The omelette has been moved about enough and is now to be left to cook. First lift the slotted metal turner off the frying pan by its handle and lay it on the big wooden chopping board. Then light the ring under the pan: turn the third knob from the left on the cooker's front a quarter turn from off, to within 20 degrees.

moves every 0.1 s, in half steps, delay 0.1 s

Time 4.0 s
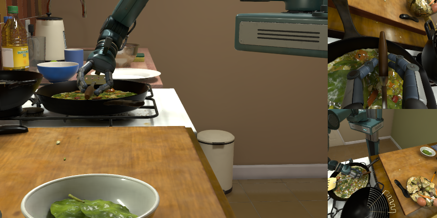C513 R456556549481562423407463493017t500485622i510517623m490517623e504481573

Rt500505500i500496500m500496500
Rt500499500i500496500m500501500
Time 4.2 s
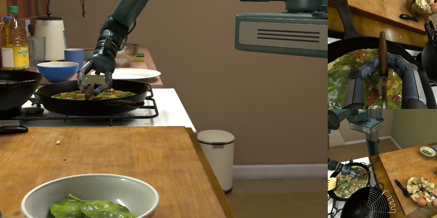C513 R456556549481562423407463493013t500487622i510514623m490515623e504481573

R504496499t500499500i500496500
R504488499i500496501
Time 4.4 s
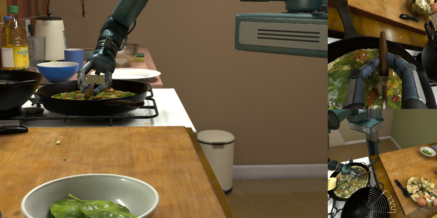C513 R456556549481562423407463493012t500487623i510512623m490516623e504481573

R504476499i500496500
R505458495i500495500
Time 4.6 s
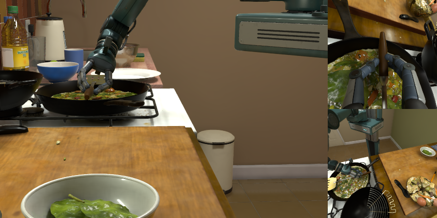C513 R456554549481562423407463493012t500487622i510510623m490516623e504479573

R507446490i500494500
R511444482i500495500
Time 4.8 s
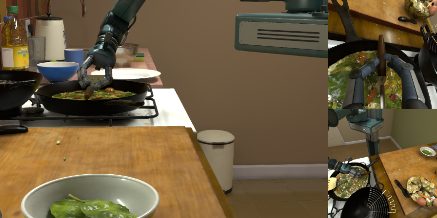C513 R456549549481562424407463493011t500487622i510508623m490516623e504473573

R515448477t500506498i500497498m500497499
R513462477t500515494i500491495m500489497
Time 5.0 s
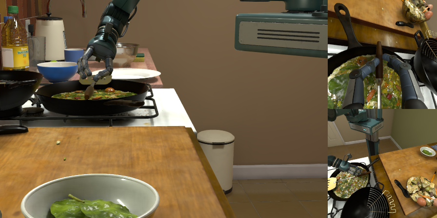C513 R457544547481562424407463493009t500487622i510505623m490516623e505466571

R511476482t500505500i500499500m500496500
R507488491t500501502m500497501
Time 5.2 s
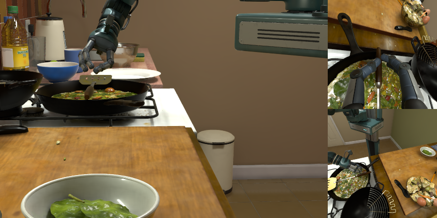C513 R458540544481562424407463493000t500495620i510502621m490511622e505463570

Rt500500503i500501502m500499502
Rt500503501m500497501
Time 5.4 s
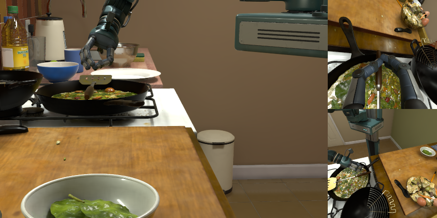C513 R458539543481562424407463493000t500494622i510503623m490511623e505463570

Rm500495500
Rt500495500i500506500m500499500
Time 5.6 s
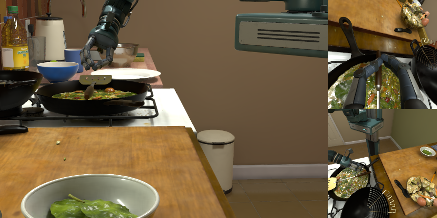C513 R458539544481562423407463493000t500495623i510504624m490509623e505463570

R503502503501500498500t500486500i500512500m500509500
R502508509501502496500t500481500i500518500m500516500
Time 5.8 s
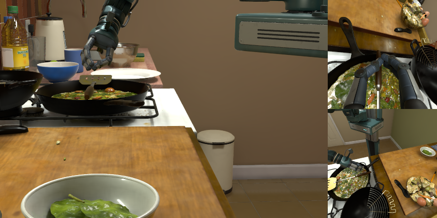C513 R458539544481562423407463493000t500493623i510506623m490508623e505463570

R501514513502502494500i500516500
R501518517502500494500
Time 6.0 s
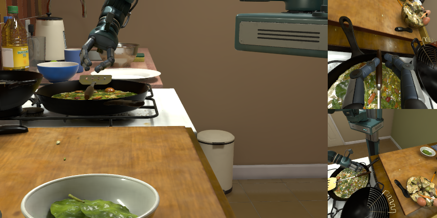C513 R458541545482562424407465493021t500481623i510516624m490517623e505465571

R500520516504500495500
R500522516504502493500
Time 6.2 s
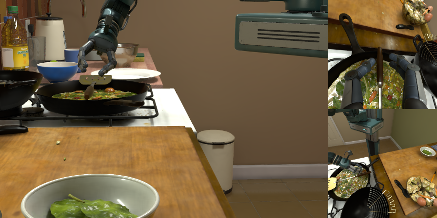C513 R458543547484563424406467493031t500477623i510522623m490522623e505468571

R499524512502502492500
R499524510502502494500
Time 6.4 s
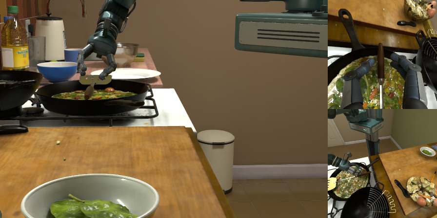C513 R457546548485565425405470493033t500476623i510524623m490523623e504471572

R498524508504500495500
R498526506503500497500
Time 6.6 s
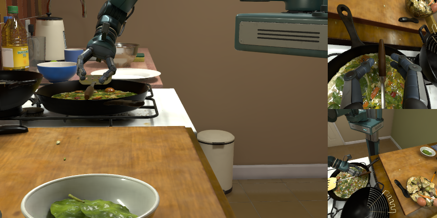C513 R457549549486565426404472494033t500476623i510524623m490523623e504474572

R498526499503502497500
R499524496
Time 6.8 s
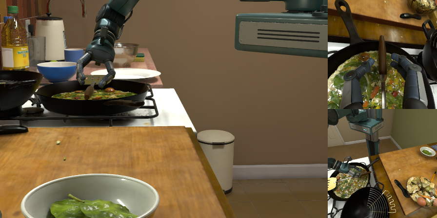C513 R456552550487566426404474493033t500476623i510524623m490523623e504478572

R500518494
R500512494500500500500
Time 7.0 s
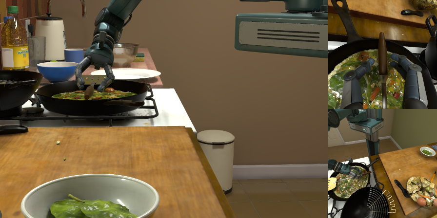C513 R456555549487567427403475494033t500476623i510524623m490523623e503480571

hold
hold
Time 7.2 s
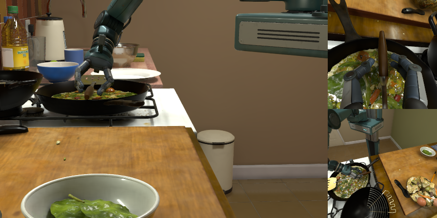C513 R455556549488567427403475494033t500476623i510524623m490523623e503481571

hold
Rt500506500i500494500m500495500
hold
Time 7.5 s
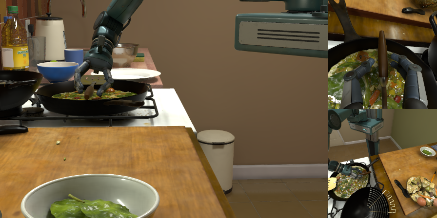C513 R455556549488567427403475494033t500476623i510524623m490523623e503481571

Rt500506500i500494500m500495500
Rt500506500i500494500m500495500
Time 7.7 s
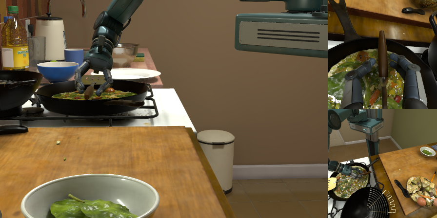C513 R455556549487567427403475494024t500481623i510519623m490520623e503481571

Rt500506500i500494500m500495500
Rt500506500i500494500m500495500
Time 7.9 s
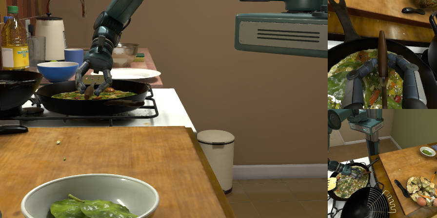C513 R455556549487567427403475494018t500484623i510516624m490517623e503481571

Rt500506500i500494500m500495500
Ri500494500m500494500
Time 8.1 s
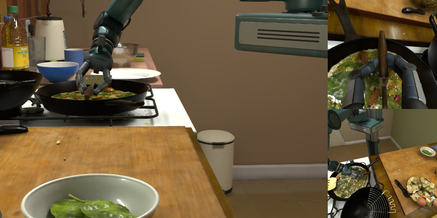C513 R455556549487567427403475494012t500487623i510513624m490515624e503481571

Rt500506498i500496499m500496499
Rt500515492i500490495m500489495
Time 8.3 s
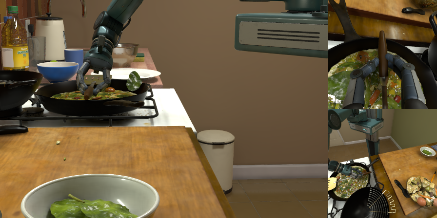C513 R455556549487567427403475494011t500487624i510512624m490514624e503481571

Rt500523487i500484492m500483492
Rt500525485i500482490m500481490
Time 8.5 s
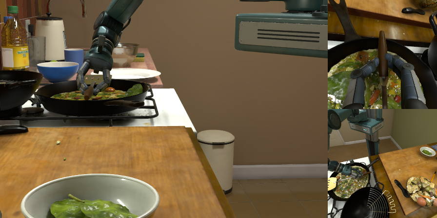C513 R455556549487567427403475494009t500489623i510511623m490514624e503481571

Rt500520489i500484493m500483493
Rm500483492
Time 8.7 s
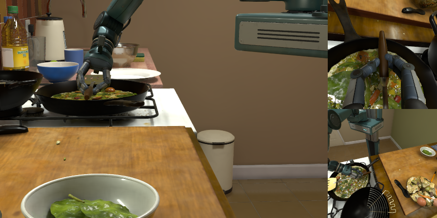C513 R455556549487567427403475494008t500490622i510511623m490513623e503481571

hold
hold
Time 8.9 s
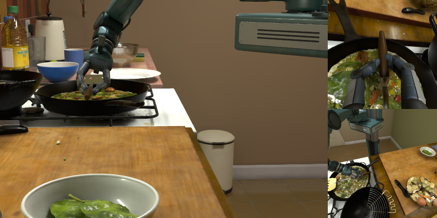C513 R455556549487567427403475494008t500490622i510511623m490513623e503481571

hold
hold
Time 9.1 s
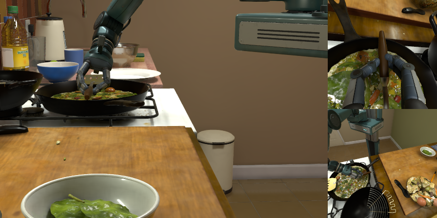C513 R455556549487567427403475494008t500490622i510511623m490514623e503481571

hold
hold
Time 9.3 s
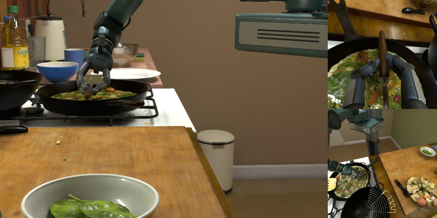C513 R455556549487567427403475494008t500490622i510511623m490514623e503481571

hold
hold
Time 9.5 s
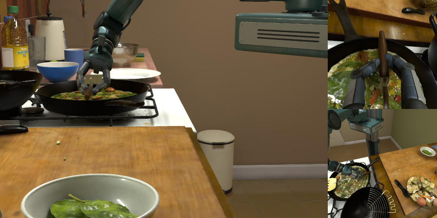C513 R455556549487567427403475494008t500490622i510511623m490514623e503481571

hold
hold
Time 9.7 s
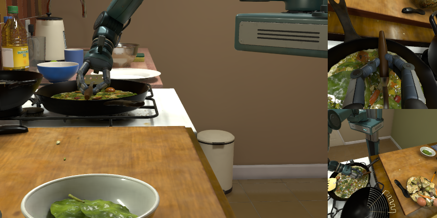C513 R455556549487567427403475494008t500490622i510511623m490514623e503481571

R504488499
R504474499
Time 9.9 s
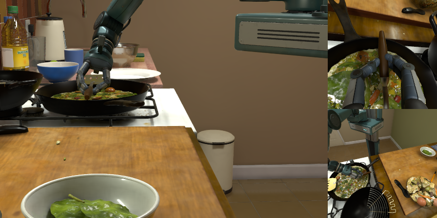C513 R455555549488567427403475494008t500490622i510511623m490514623e503480571

R505458495
R509446490
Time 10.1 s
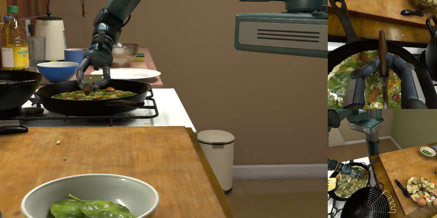C513 R455551548487567427403475494008t500490622i510511623m490514623e503476571

R511442482t500520489i500483492m500482492
R515446477t500522487i500481491m500480490
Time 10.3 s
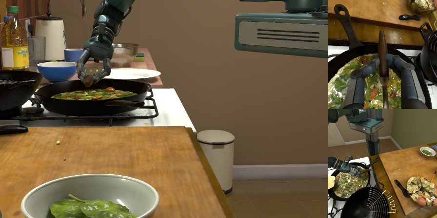C513 R456545547487567427403475494008t500490622i510511623m490514623e504469570

R514462479
R511476484
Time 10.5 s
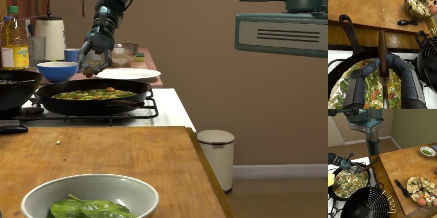C513 R457541544487567427403475494008t500490622i510511623m490513623e504464568

R507488490
hold
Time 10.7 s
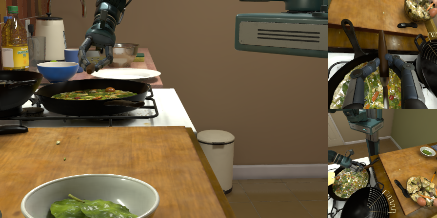C513 R458539543487567427403475494008t500490622i510511623m490513623e505462568

hold
hold
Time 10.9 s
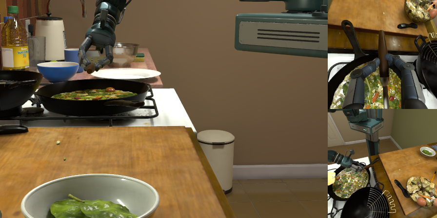C513 R458540543487567427403475494008t500490622i510511623m490513623e505462568

R506496485
R510494465
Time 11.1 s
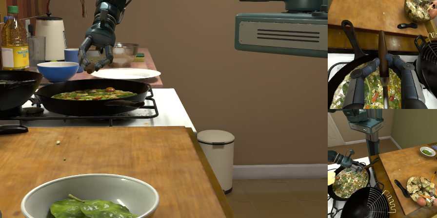C513 R458539542487567427403475494008t500490622i510511623m490513623e504462567

R512490437
R516490415
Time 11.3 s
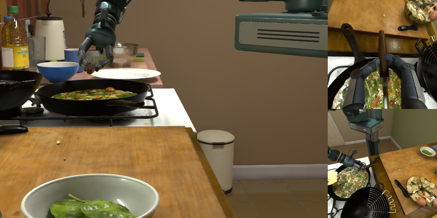C513 R459539536487567427403475494008t500490622i510511623m490513623e504459563

R519490404
R521490398
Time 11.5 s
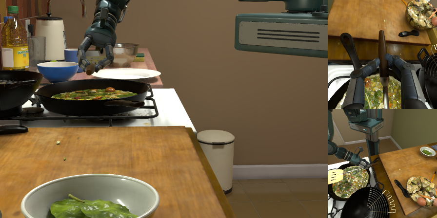C513 R460538525487567427403475494008t500490622i510511623m490513623e503455557

R519492397500502500500
R519494395
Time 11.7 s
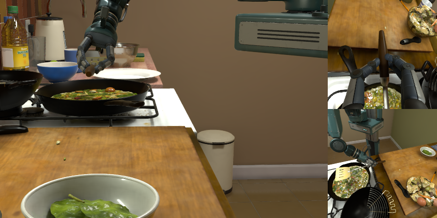C513 R462537514487567427403475494008t500490622i510511623m490513623e503452549

R521496396
R521496396
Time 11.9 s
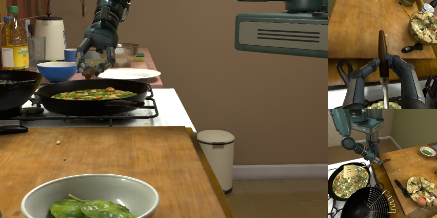C513 R464537502487567427403475495008t500490622i510511623m490513623e503450542

R519496395
R519498395500502500500
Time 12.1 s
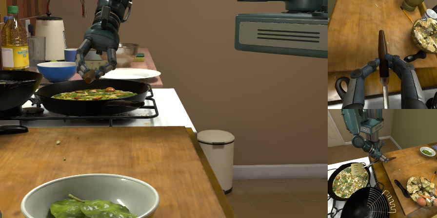C513 R465537491487567427403475494008t500490622i510511623m490513623e503449534

R521500396
R521502396
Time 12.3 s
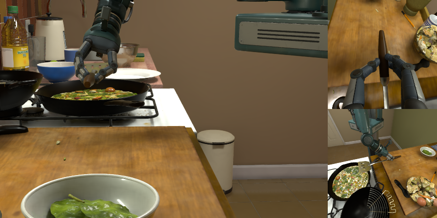C513 R467537479486567427403475495008t500490622i510511623m490513623e503449525

R519504395
R519506397
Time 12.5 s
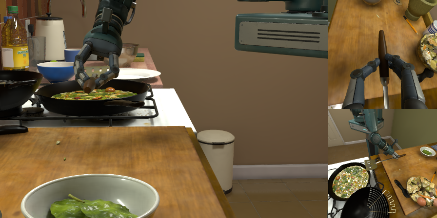C513 R469538468487567427403475495008t500490622i510511623m490513623e504449517

R521508398
R521510398499502502500
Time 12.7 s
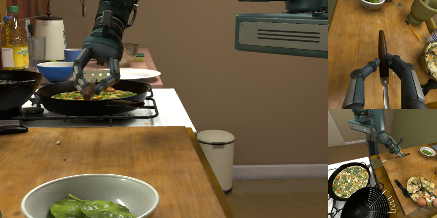C513 R470539456487567427403475495008t500490622i510511623m490513623e505450509

R519514397
R518520399
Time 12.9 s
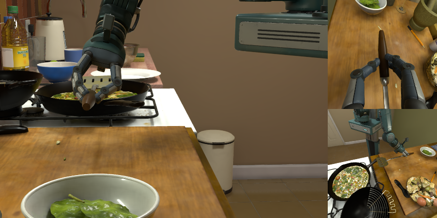C513 R472541445486567427403475496008t500490622i510511623m490513623e507453500

R518526407
R516528421
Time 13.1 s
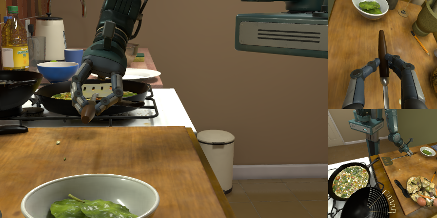C513 R474544434486567427403475496008t500490622i510511623m490514623e508456493

R513526446
R509522469500502500500
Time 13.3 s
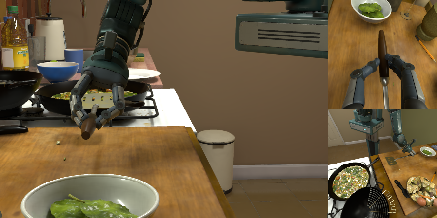C513 R475547428486567427403475496008t500490622i510511623m490513623e509460488

R505512489
hold
